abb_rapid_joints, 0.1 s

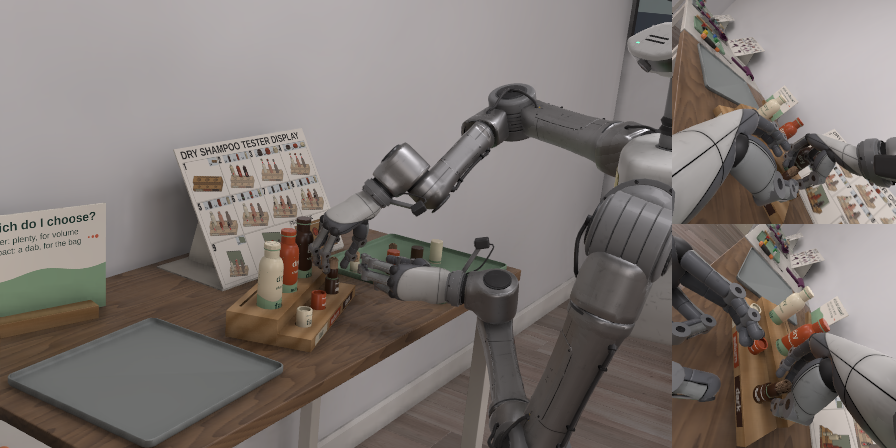R joints 84 54 -95 118 43 -42 44, 644 -61 926, 24 -11 -96, 54 84 4, 31, tips 15 27 134, 26 74 135, 7 75 135, -11 44 68. L joints 12 3 -57 109 -70 -73 157, 543 -39 959, 86 -50 -2, -50 -86 0, 44, tips 14 -21 134, 26 -81 135, 7 -80 135, -11 -44 71. Torso joints 679. Base. Camera -22 1462 1497, 39 -88 -28, -90 -42 7
T_ROB_R: MoveAbsJ [84.4,54.2,-95.1,117.9,43.0,-42.4,44.1], vmax, fine, tool0;
T_ROB_R: g_MoveTo 31.0;
T_ROB_R: Set_thumb [14.7,27.1,134.0];
T_ROB_R: Set_index [26.2,74.1,135.1];
T_ROB_R: Set_middle [6.7,74.5,135.3];
T_ROB_R: Set_ring [-10.7,43.5,67.6];
T_ROB_L: MoveAbsJ [12.0,3.0,-56.8,108.5,-70.0,-72.8,156.5], vmax, fine, tool0;
T_ROB_L: g_MoveTo 43.6;
T_ROB_L: Set_thumb [13.7,-20.8,133.6];
T_ROB_L: Set_index [25.7,-80.9,135.5];
T_ROB_L: Set_middle [7.2,-80.3,135.0];
T_ROB_L: Set_ring [-10.6,-43.6,71.5];
Set_torso [678.8];
Set_base [0.0,0.0,0.0];

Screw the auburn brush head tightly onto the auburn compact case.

T_ROB_R: MoveAbsJ [90.8,56.1,-96.1,119.5,49.5,-42.1,43.0], vmax, fine, tool0;
T_ROB_R: Set_thumb [14.7,26.4,134.0];
T_ROB_R: Set_index [25.2,74.1,135.1];
T_ROB_R: Set_middle [7.1,74.1,135.2];
T_ROB_R: Set_ring [-11.0,43.8,70.7];
T_ROB_L: MoveAbsJ [11.9,3.0,-56.8,108.5,-70.0,-72.8,156.6], vmax, fine, tool0;
T_ROB_L: g_MoveTo 44.0;
T_ROB_L: Set_thumb [13.9,-19.7,134.2];
T_ROB_L: Set_index [25.1,-81.6,135.7];
T_ROB_L: Set_middle [7.2,-80.2,135.0];
T_ROB_L: Set_ring [-10.5,-43.6,71.6];
